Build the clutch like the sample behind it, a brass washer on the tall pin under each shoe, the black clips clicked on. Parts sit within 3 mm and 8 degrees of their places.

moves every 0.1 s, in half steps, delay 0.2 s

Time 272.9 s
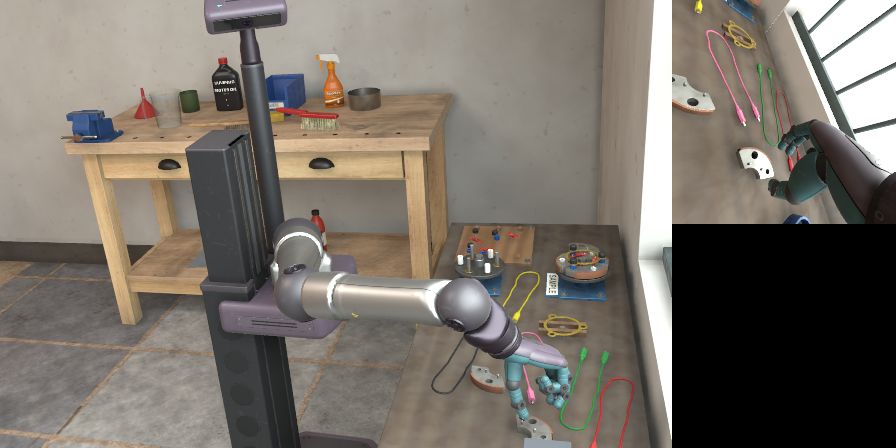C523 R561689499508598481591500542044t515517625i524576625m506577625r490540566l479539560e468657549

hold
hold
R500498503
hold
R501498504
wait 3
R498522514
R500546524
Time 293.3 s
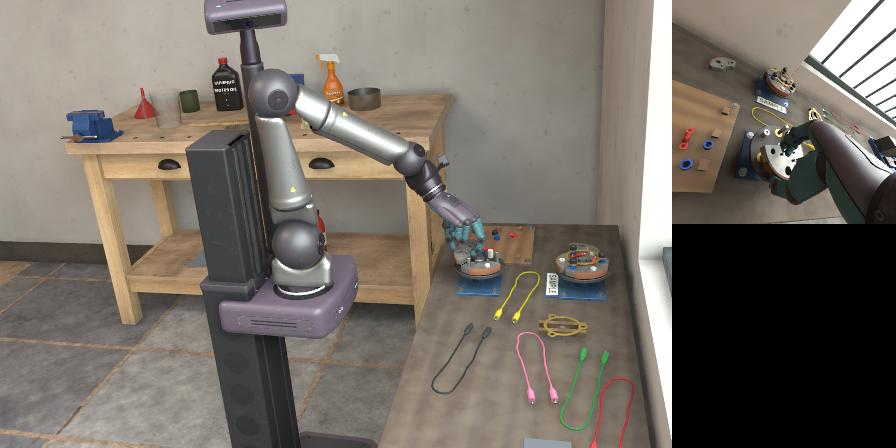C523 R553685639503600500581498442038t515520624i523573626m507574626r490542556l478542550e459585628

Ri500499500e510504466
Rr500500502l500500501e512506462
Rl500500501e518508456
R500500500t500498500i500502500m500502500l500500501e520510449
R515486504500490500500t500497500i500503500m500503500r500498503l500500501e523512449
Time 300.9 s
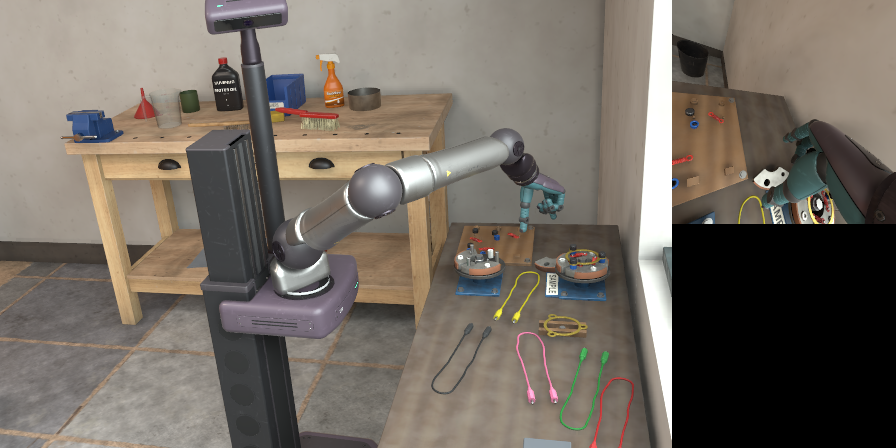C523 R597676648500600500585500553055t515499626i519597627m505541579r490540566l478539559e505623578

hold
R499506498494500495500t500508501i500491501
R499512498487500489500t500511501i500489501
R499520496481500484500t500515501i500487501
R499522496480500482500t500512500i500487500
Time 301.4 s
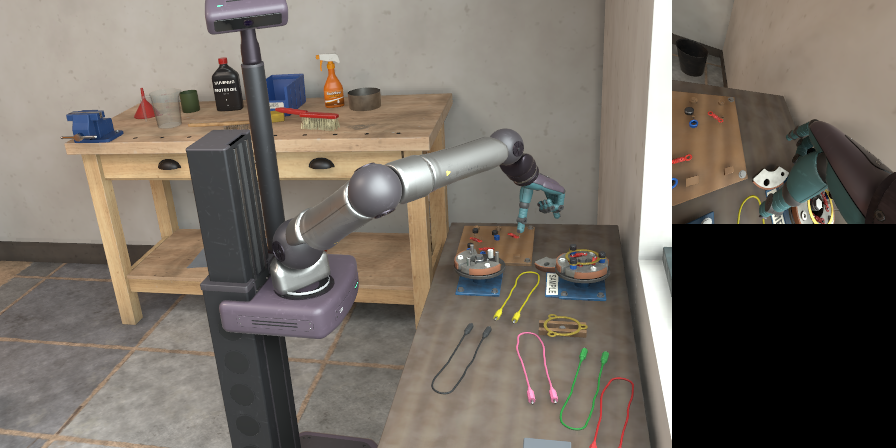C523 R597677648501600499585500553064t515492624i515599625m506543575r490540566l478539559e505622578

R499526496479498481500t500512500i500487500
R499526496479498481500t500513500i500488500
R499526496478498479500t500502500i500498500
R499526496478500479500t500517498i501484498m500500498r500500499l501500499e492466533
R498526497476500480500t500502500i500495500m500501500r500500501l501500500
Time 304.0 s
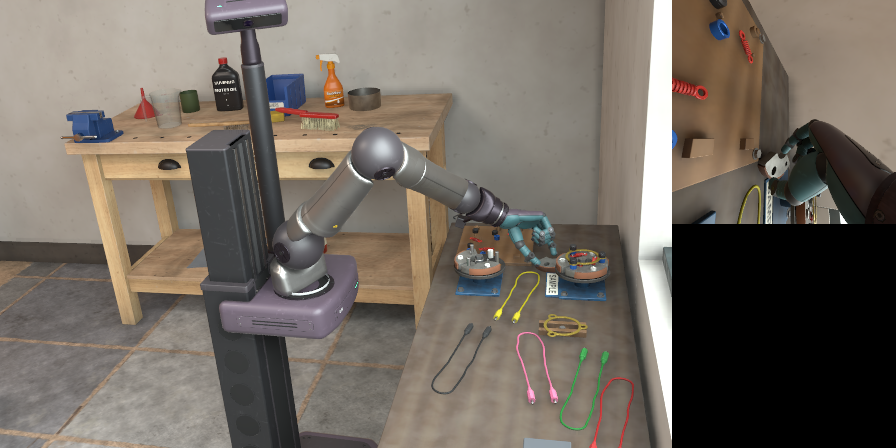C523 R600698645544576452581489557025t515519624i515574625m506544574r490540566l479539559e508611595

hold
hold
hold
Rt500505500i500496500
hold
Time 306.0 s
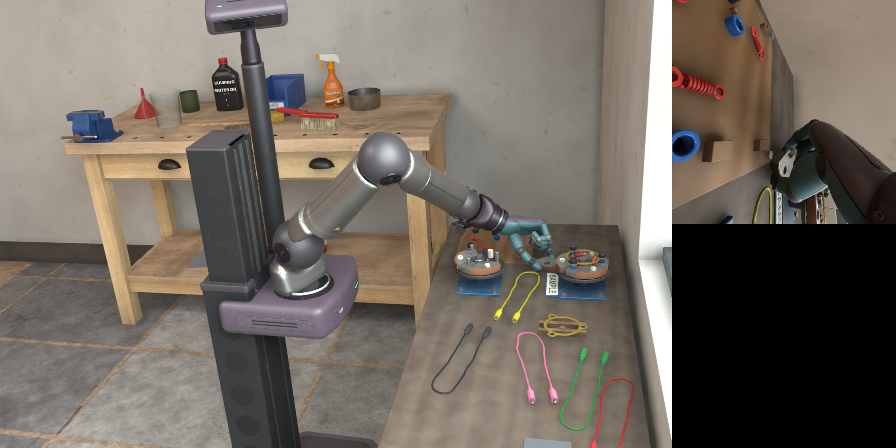C523 R599701645544576452582489557017t515525624i515570625m506544566r490540559l479540553e511613594

R499496498
R500484503m500501499r499501499l500501499
R502470506
R503456508508508504500
R504450509517518510500t500509498r500502499l500501500e483476514
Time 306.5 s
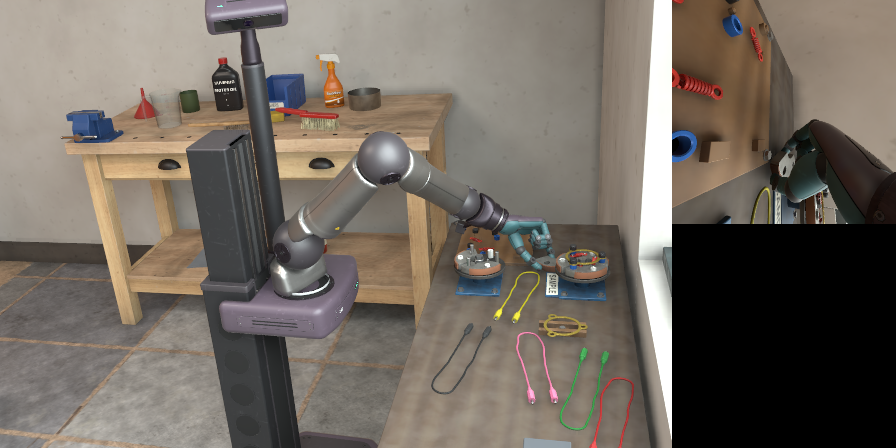C523 R600700645544576452582489557017t515524624i515569625m506544563r490541557l479541551e510613594

R507450510529528516500t500510498
R510456510538534519500t500512497i502489497
R513462511544538520500t500514497i502487497
R513466511546540519500t501516496i502485496
R514470512548540515500t501518496i502484496
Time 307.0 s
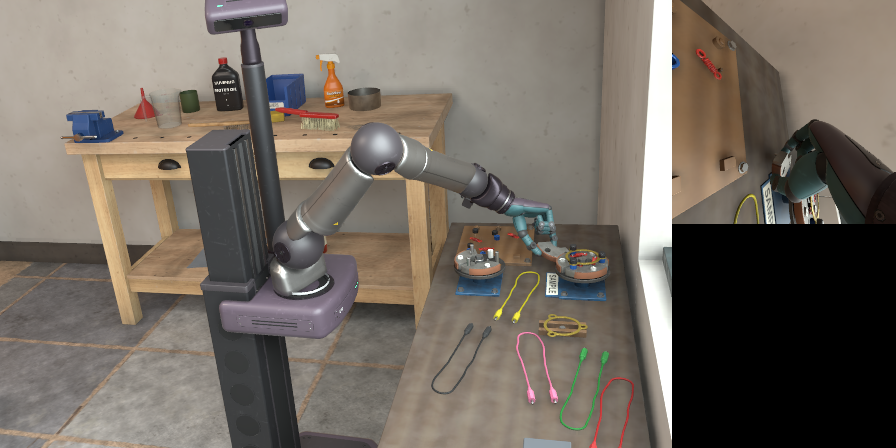C523 R601692647530586459590489542017t515525624i515569625m506545563r490543556l478542551e507609597

R515472514548542512500t502519495i503482495
R515476514549542510500e512518486
R518480514549542507500
R519486516551540503500
R519490516552542500500
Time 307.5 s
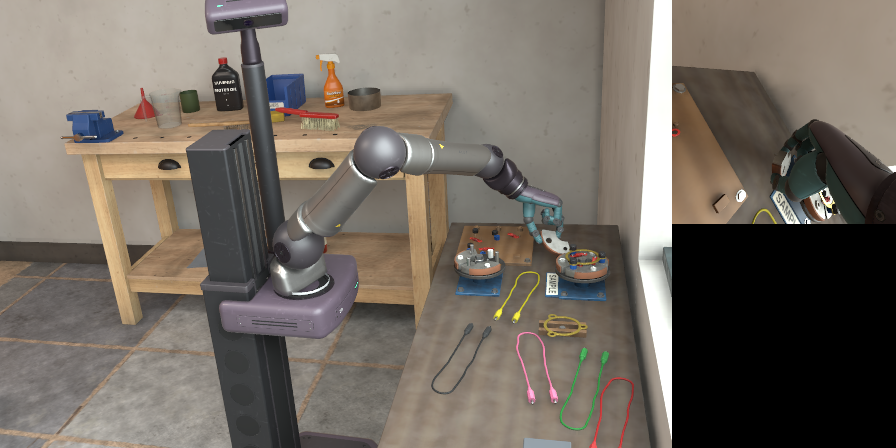C523 R603688650513597482598490514016t515525624i516569625m506545563r490543556l478542551e509610595

R517492517551542496500
R517494517550542494500e504510492
R516496516549540490500e503508493
R514498517550540487500e503506493
R514498520547540484500e502502499
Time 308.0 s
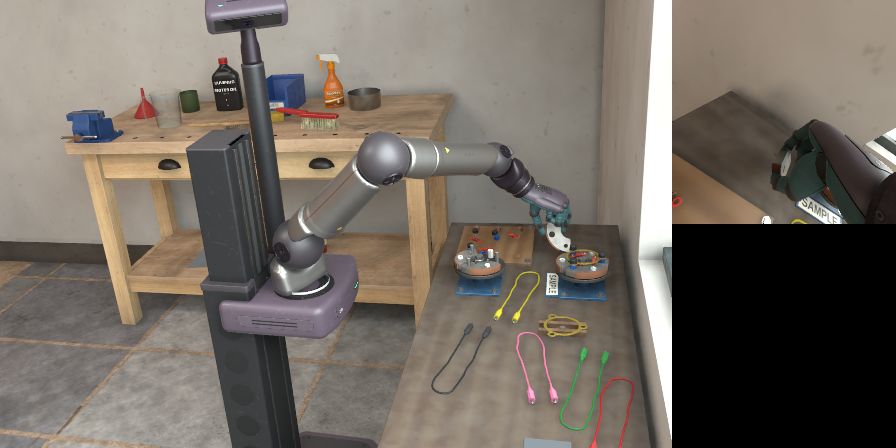C523 R607686656512598516597491479016t515525624i516569625m506545563r490543556l478542551e510613594

R514498520548542481500
R514500520545542478500
R512500521546542475500
R512502521544542472500
R512504521542542470500e537536496
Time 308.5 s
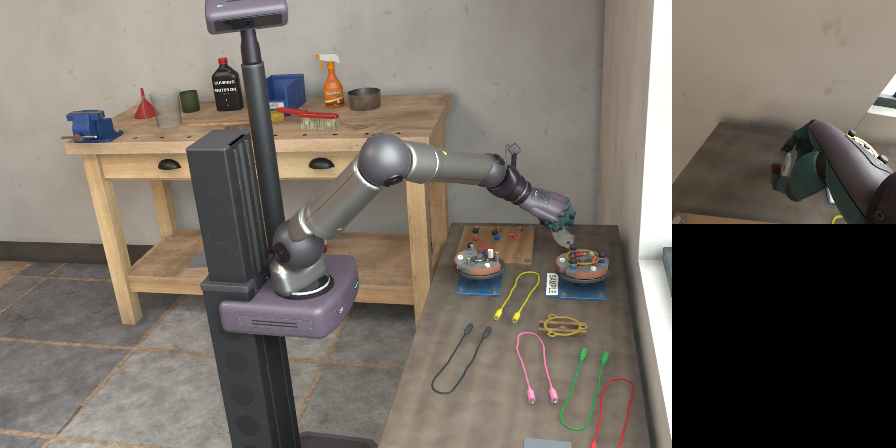C523 R611686660529588538588492452016t515526624i516569625m506545563r490543556l478542551e511613593

R513504525540540467500e549550497
R513504525539540465500e560570494
R513504525535540463500e568588496
R511508526532538462500t503519495e580630485
R510512525528536463500e588682479
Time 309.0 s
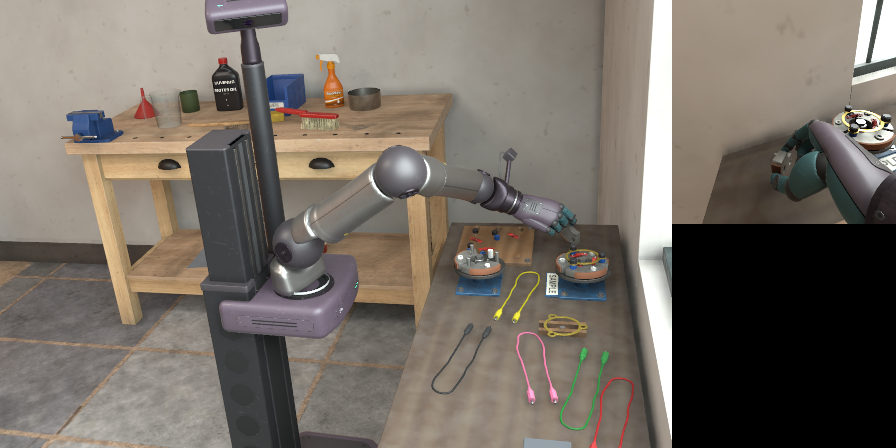C523 R615686665557566548569493428016t515526624i516569625m506545563r490543556l478542551e518620593

R508520521525534463500e584716484
R505518514519528472500e562682498
R501512504512518482500e534616503
hold
hold
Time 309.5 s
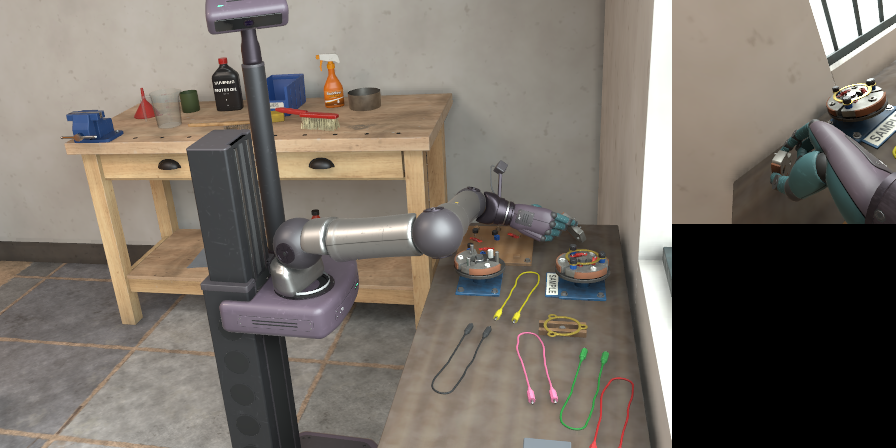C523 R619688670582540541547494412016t516526624i516569625m506545563r490543556l478542551e533652591

hold
hold
Rt503518495i501482495
R497502500498500501500t503515496i501484496
R497506500498500504500t503514496i501486496
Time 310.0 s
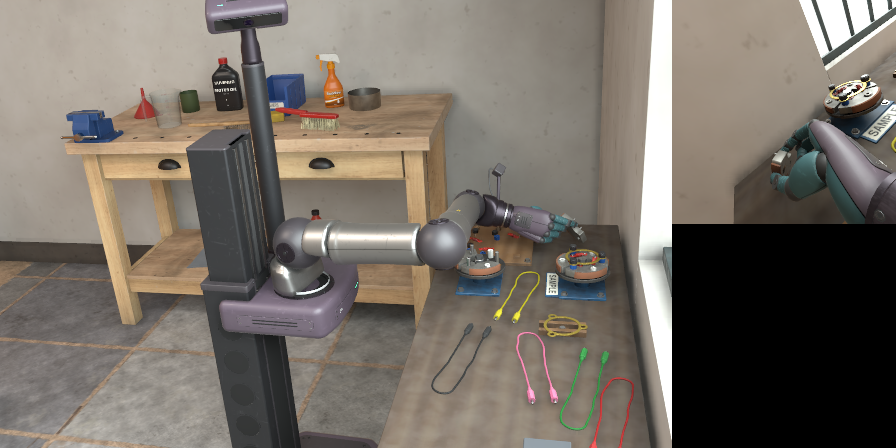C523 R619689670584537540545494411016t516526624i516569625m506545563r490543556l478542551e535659591

R499510498497500507500t502513497i502487497
R499510498497500507500t501512497i502488497
R499512498496500508500t500511497
R497512500496500508500i501489497
R496508498497500510500
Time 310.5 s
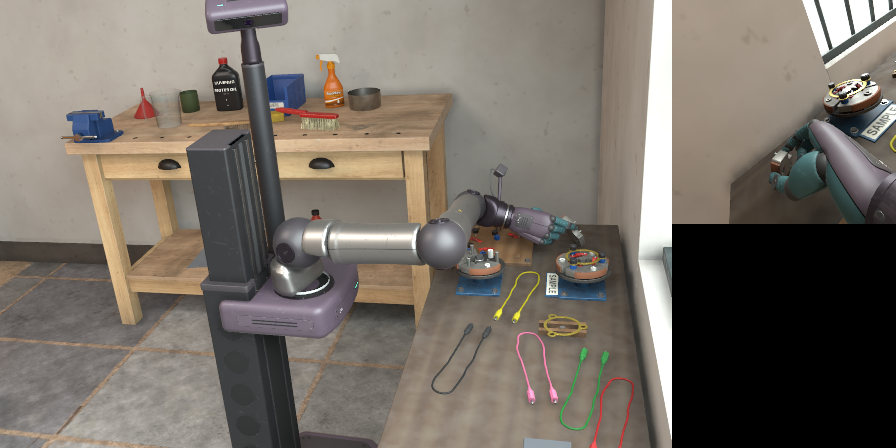C523 R619691670583541539545495411017t517525624i515569625m506545563r490543556l478542551e535659592

R492504496495498511500t500511498
R488502494495498511500
R487502492494498512500
R486502490494498512500i501491498
R486502490494498512500
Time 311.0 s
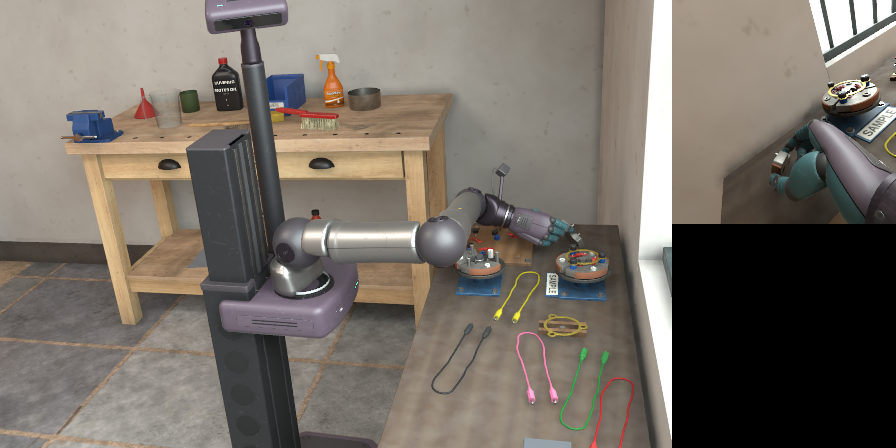C523 R618693669579547538546495411017t516524624i515568625m506545563r490543556l478542551e535658592

R486502490494496512500
R487502492494496512500
R487502492494496512500
R487502492494496512500
R487504492494496512500t500509498i502492499
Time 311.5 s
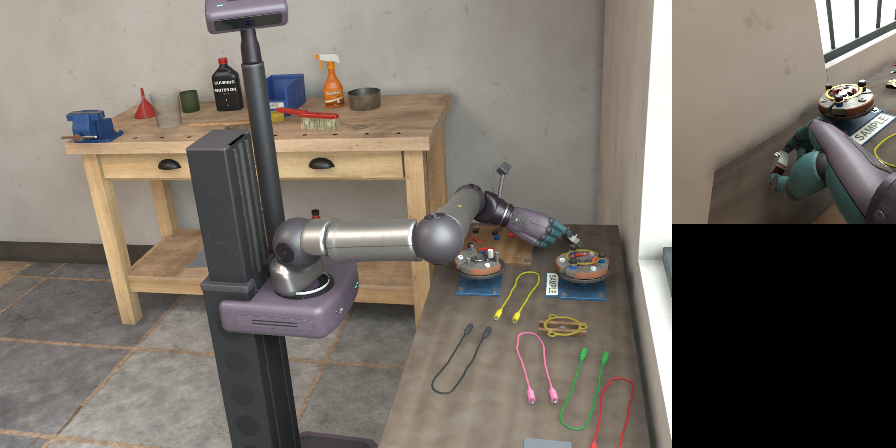C523 R615694668575555538548495412017t516524624i515569625m506545563r490543556l478542551e534655590

R489504491494498512500t499506499i501495500
R489506491493498515500t499504499i500496499m500500501r500499502l501499501
R490506493493498515500t500504499i500496499m500500502l501499502
R490506493492496513500m500499503r500499503
R491506494494496512500l500499502
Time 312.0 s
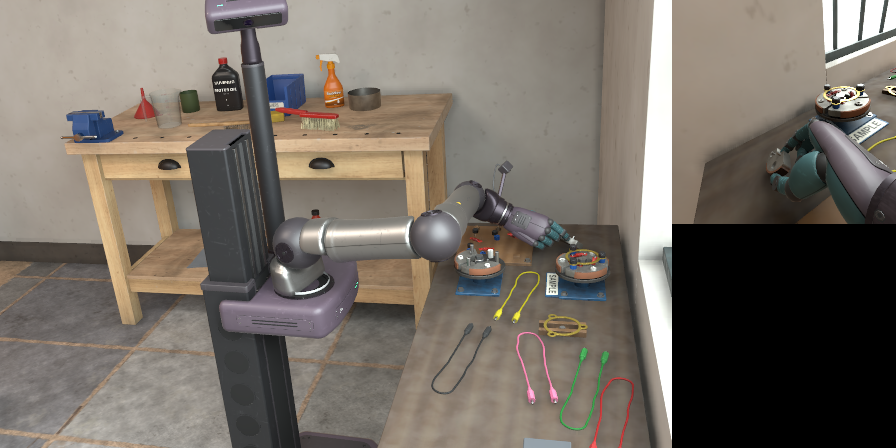C523 R613695666568563536550495414018t515524624i515570625m506545563r490543557l478542551e532653589

R491506494494496512500
R491508494494496512500
R493508493492496513500
R493510493492498513500
R493510493492498513500
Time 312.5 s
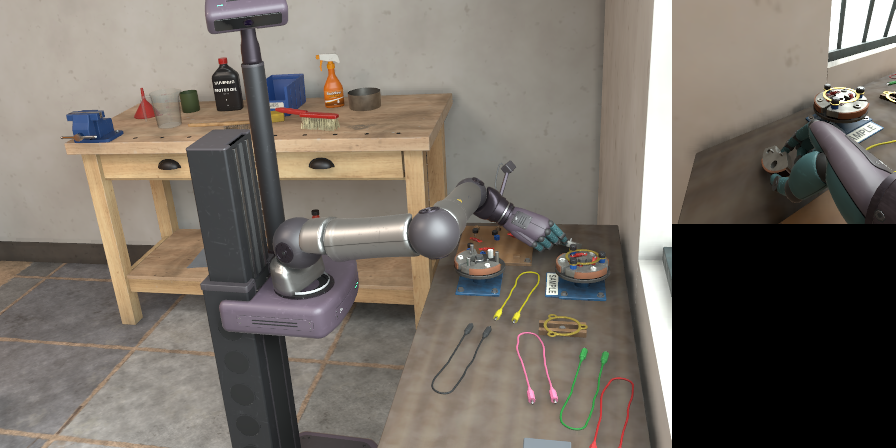C523 R611697665562570535553495415018t515524624i515570625m506544566r490542559l478540554e532651588

R493510493492498513500
R494510495491496511500
R495510493491496511500e501502502
R497510495493496510500
R497508495494496512500
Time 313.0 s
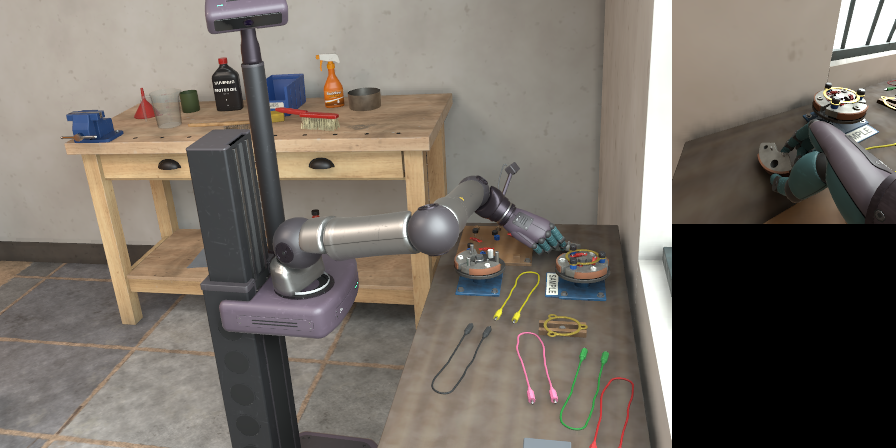C523 R610700663555578531555495417018t515524624i515570625m506544566r490542559l478540554e531650589

R496506498496498508500
hold
hold
hold
Rt499503500i500497500
